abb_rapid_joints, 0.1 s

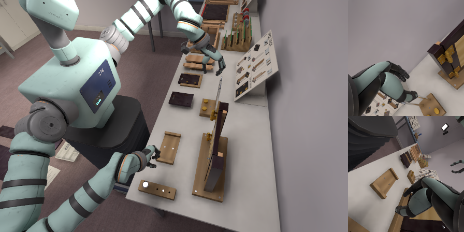R joints 30 75 -36 137 93 -57 -14, 345 -173 171, 30 3 -95, 8 100 6, 17, tips 12 18 105, 13 60 106, 5 36 62. L joints 114 70 -93 112 -121 80 -133, 498 169 362, 0 -1 -100, -100 0 0, 36, tips 13 -15 105, 18 -63 105, 4 -64 105. Torso joints 329. Base. Camera 516 -396 795, -20 58 -79, 96 26 -6
T_ROB_R: MoveAbsJ [30.3,75.4,-36.2,136.8,92.8,-56.6,-14.0], vmax, fine, tool0;
T_ROB_R: g_MoveTo 17.0;
T_ROB_R: Set_thumb [12.2,18.4,104.7];
T_ROB_R: Set_index [12.6,59.6,105.6];
T_ROB_R: Set_middle [4.9,36.5,62.4];
T_ROB_L: MoveAbsJ [114.0,70.1,-92.6,111.9,-121.3,79.7,-132.6], vmax, fine, tool0;
T_ROB_L: g_MoveTo 36.0;
T_ROB_L: Set_thumb [12.6,-15.1,104.6];
T_ROB_L: Set_index [17.7,-63.5,105.0];
T_ROB_L: Set_middle [3.5,-64.0,105.2];
Set_torso [329.3];
Set_base [0.0,0.0,0.0];

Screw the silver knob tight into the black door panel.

T_ROB_R: MoveAbsJ [24.8,79.7,-37.0,133.7,99.8,-54.3,-20.4], vmax, fine, tool0;
T_ROB_R: g_MoveTo 17.5;
T_ROB_R: Set_thumb [12.3,18.4,104.7];
T_ROB_R: Set_index [12.4,59.5,105.6];
T_ROB_R: Set_middle [4.8,36.6,62.6];
T_ROB_L: g_MoveTo 36.3;
T_ROB_L: Set_thumb [12.3,-14.4,104.4];
T_ROB_L: Set_index [17.8,-63.7,105.0];
T_ROB_L: Set_middle [3.5,-63.9,105.1];
Set_base [0.1,0.1,0.0];
